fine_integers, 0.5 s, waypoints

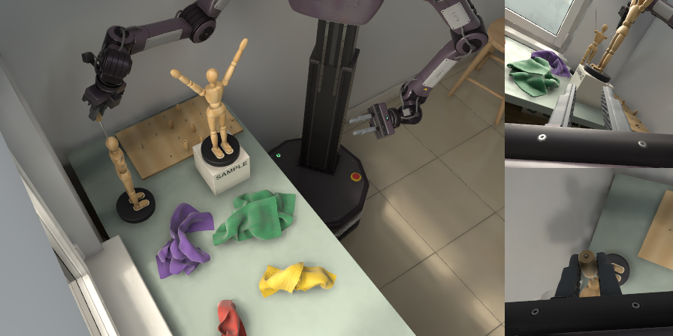R 574 -535 1127, 19 -42 -89, -94 20 -29, 18. L 193 150 911, 64 -76 12, -72 -54 43, 30. Base. Camera 1319 219 2207, -54 -21 -82, -34 94 -2
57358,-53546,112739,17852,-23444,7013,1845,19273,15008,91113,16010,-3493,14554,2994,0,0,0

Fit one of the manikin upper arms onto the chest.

59369,-51009,107403,17881,-23466,7043,1110,19284,15014,91111,16000,-3483,14553,2993,-3,-5,-1
